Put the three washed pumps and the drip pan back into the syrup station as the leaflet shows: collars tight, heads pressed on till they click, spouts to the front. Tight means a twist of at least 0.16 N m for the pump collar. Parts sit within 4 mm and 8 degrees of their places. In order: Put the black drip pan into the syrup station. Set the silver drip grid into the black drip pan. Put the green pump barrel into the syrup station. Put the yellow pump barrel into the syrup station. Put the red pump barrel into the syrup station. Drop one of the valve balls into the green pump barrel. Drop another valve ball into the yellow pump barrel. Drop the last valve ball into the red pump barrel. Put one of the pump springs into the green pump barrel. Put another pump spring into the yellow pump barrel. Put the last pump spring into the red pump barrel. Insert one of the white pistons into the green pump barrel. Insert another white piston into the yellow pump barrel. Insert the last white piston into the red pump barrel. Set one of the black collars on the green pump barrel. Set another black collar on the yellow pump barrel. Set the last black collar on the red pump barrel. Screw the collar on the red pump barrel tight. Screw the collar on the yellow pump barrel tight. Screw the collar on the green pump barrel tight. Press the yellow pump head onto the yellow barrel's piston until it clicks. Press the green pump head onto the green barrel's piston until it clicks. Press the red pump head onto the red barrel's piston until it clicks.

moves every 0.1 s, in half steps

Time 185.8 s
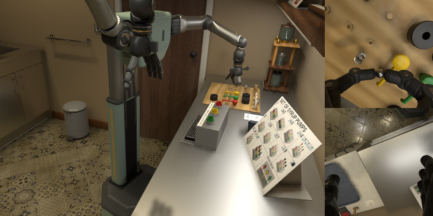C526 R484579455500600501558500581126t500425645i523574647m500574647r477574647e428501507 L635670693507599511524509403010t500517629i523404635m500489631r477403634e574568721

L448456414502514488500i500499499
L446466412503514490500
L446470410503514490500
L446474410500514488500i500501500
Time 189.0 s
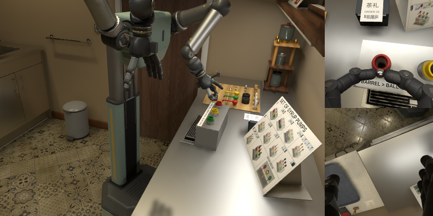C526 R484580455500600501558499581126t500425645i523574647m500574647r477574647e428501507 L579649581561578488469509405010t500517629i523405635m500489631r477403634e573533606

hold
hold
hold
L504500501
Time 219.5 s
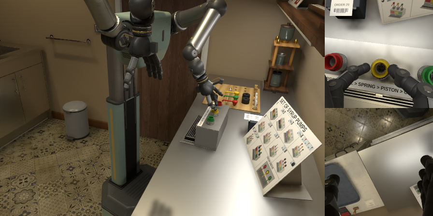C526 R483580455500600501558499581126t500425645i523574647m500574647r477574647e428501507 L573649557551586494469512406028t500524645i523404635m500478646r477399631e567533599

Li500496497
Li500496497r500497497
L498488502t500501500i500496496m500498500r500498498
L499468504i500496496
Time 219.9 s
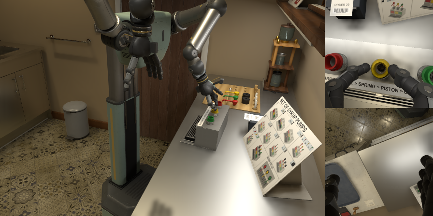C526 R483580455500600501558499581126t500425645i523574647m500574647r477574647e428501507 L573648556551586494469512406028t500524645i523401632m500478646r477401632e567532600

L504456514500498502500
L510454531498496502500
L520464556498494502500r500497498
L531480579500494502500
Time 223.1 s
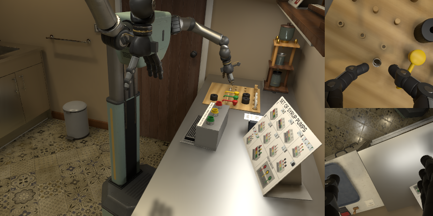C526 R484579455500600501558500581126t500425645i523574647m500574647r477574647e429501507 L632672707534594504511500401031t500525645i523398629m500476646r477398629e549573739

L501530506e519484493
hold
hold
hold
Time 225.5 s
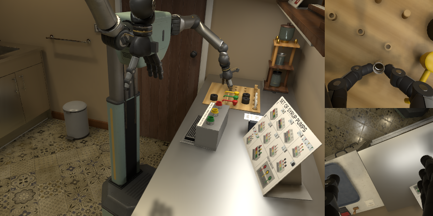C526 R484579455500600501558500581126t500425645i523574647m500574647r477574647e429501507 L632682707534594504512500401015t500517644i523405636m500484646r477404635e555570736

Li500507505r500507505
Lt500494498i500505503
Lm500509497
Lt500493498m500510497r500504502
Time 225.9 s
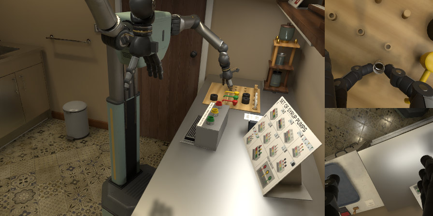C526 R484579455500600501558500581126t500425645i523574647m500574647r477574647e429501507 L632682707534594504512500401014t500517644i523415642m500485646r477411640e555570736

Li500497498r500504502
Lr500505503
Lt500495498i500497498m500508497
Lt500498499i500499500m500503499r500499500
Lt500501500i500501500m500499500r500497498
hold
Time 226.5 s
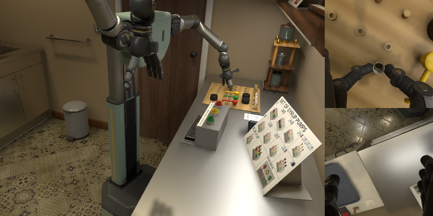C526 R484579455500600501558500581126t500425645i523574647m500574647r477574647e429501507 L632682707534594504512500401016t500517645i523416643m500484646r477414642e555570736

Lt500501500i500501501m500499500r500499499
Lt500501500i500502501
Lt500504500i500499500m500497500r500497498
Lt500507500i500491494m500494500r500493495
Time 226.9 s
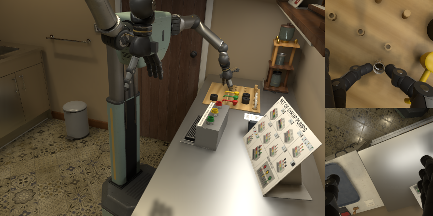C526 R484579455500600501558500581126t500425645i523574647m500574647r477574647e429501507 L632682707534594504512500401021t500520645i523416643m500481646r477412640e555570736

Li500488492r500489492
Li500487490r500489492
Lr500492494
Li500492494r500495496
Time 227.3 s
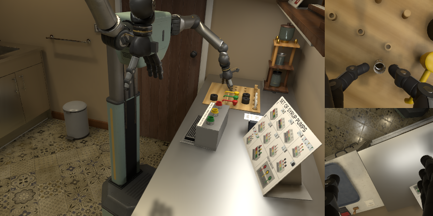C526 R484579455500600501558500581126t500425645i523574647m500574647r477574647e429501507 L632682707534594504512500401030t500525645i523405636m500477646r477400631e555570736

hold
Lr500498498
Li500496496
Li500496496
hold
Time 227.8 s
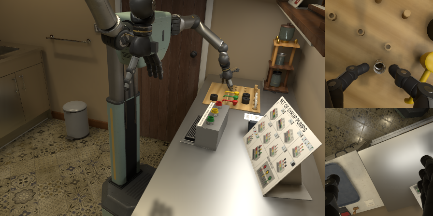C526 R484579455500600501558500581126t500425645i523574647m500574647r477574647e429501507 L632682707534594504512500401031t500525645i523402633m500477646r477398629e555570736

L498494500i500498498
L498480500
L498464500
L498454498i500495495
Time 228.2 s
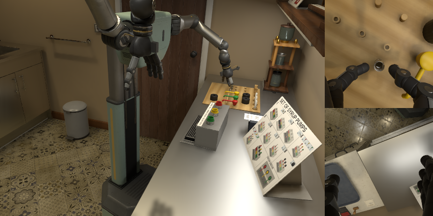C526 R484579455500600501558500581126t500425645i523574647m500574647r477574647e429501507 L632677707534594504512500401031t500525645i523403634m500477646r477398629e553569737

L498454500
L498472500
L498496500
L500516500
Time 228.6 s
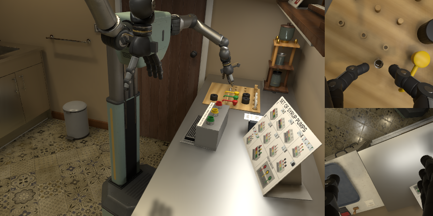C526 R484579455500600501558500581126t500425645i523574647m500574647r477574647e429501507 L632673707534594504512500401031t500525645i523402634m500477646r477397629e551569738

L498524500
L498516500
L498504500
hold
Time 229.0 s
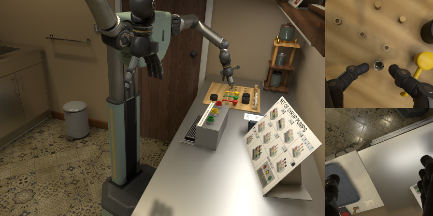C526 R484579455500600501558500581126t500425645i523574647m500574647r477574647e429501507 L632677707534594504512500401031t500525645i523402634m500477646r477398629e553569737

hold
hold
L500506500
L500514500
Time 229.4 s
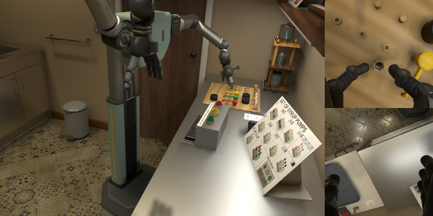C526 R484579455500600501558500581126t500425645i523574647m500574647r477574647e429501507 L632678707534594504512500401031t500525645i523402634m500477646r477397629e553569737

L500518500498500498500
L496520501t500498500m500501500
L496518501500500500500t500495500m500505500
L498514500t500492500m500508500
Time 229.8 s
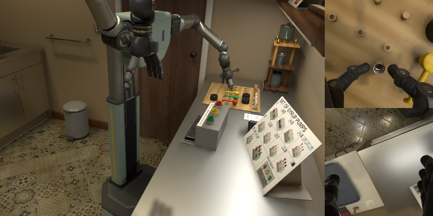C526 R484579455500600501558500581126t500425645i523574647m500574647r477574647e429501507 L632682707534594504511500401026t500523645i523402634m500479646r477398629e555569736

L498508500t500498500m500501500
Lt500496499i500496497m500506498r500502502
Lt500499500i500495495m500501500r500499500
Lt500495500m500504500
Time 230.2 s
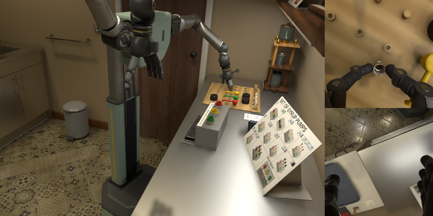C526 R484579455500600501558500581126t500425645i523574647m500574647r477574647e429501507 L632683707534594504512500401018t500519645i523400631m500483646r477397629e556569735

Lt500499500m500500501
Lt500498499i500499500m500503499r500501501
Lt500496498i500502502m500509497r500503502
Lt500493497i500506505m500512495r500506505
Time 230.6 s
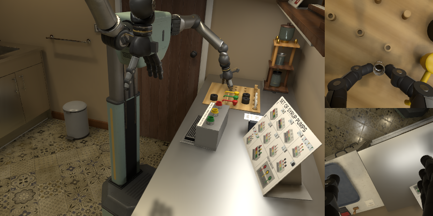C526 R484579455500600501558500581126t500425645i523574647m500574647r477574647e429501507 L632683707534594504512500401016t500518644i523399630m500484646r477400632e556569735

L498494500i500506505r500506505
L498476500t500492498i500506505m500511496r500506505
L498456498i500506505r500506505e476504513
L492442489500498500500i500507505r500507505
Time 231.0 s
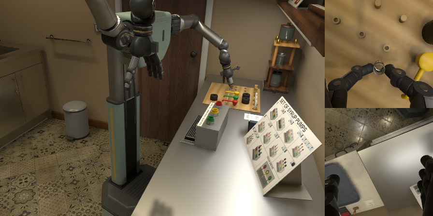C526 R484579455500600501558500581126t500425645i523574647m500574647r477574647e428501507 L632677707534594504512500401015t500517644i523406636m500485646r477407637e553569737

L486434474i500507504
L475438451i500507504
L466448426500498500500i500507504
L460458411i500507504
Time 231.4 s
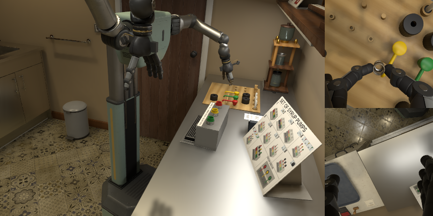C526 R484579455500600501558500581126t500425645i523574647m500574647r477574647e429501507 L627664694535594504513499401014t500517645i523415641m500485646r477414642e551569738

L457466405i500507504
L457474405500498502500
L455476403i500504502m500512496
L455478405500498500500
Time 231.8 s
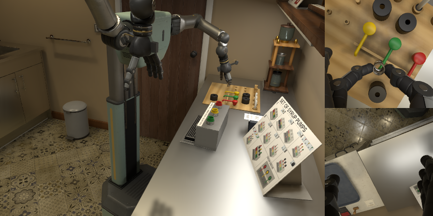C526 R484579455500600501558500581126t500425645i523574647m500574647r477574647e429501507 L617659673534594505514500401014t500517645i523421645m500485646r477414642e560568733

L455478403500498500500
L454478401
Re504500499 L457478403500498502500e584488420
L455478403e586480404
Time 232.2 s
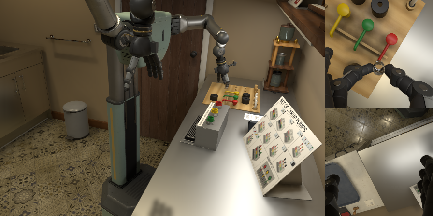C526 R484579455500600501558500581126t500425645i523574647m500574647r477574647e428501507 L608654651534594505515500401014t500517645i523421645m500485646r477414642e577567719

L457476403500496500500e582466388
L453478403e576450377
L455476405e562436364
L455476405500498500500e547422352
